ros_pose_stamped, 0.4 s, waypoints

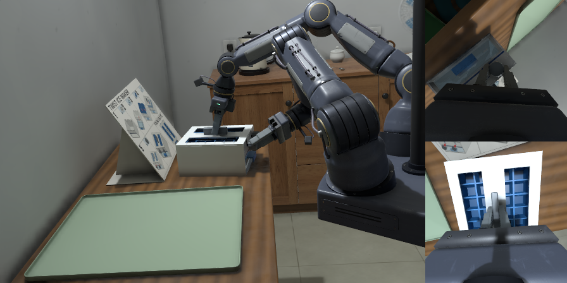R 634 14 125, 24 13 -96, 47 -88 0, 13. L 495 -10 89, 53 75 -40, -34 62 71, 31. Base. Camera -455 1190 612, 65 -69 -31, -75 -66 -10
right_pose: {position: {x: 0.6345, y: 0.0144, z: 0.1251}, orientation: {x: -0.960, y: -0.241, z: -0.136, w: 0.035}}
right_gripper: {position: 0.0130}
left_pose: {position: {x: 0.4954, y: -0.0101, z: 0.0890}, orientation: {x: -0.029, y: 0.837, z: 0.434, w: 0.331}}
left_gripper: {position: 0.0310}
base: {forward: 0.0000, left: 0.0000, turn_left: 0.000}

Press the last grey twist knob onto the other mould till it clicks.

right_pose: {position: {x: 0.6266, y: 0.0101, z: 0.1149}, orientation: {x: -0.960, y: -0.249, z: -0.126, w: 0.034}}
right_gripper: {position: 0.0004}
left_pose: {position: {x: 0.5100, y: -0.0022, z: 0.0892}, orientation: {x: -0.025, y: 0.834, z: 0.435, w: 0.337}}
left_gripper: {position: 0.0000}
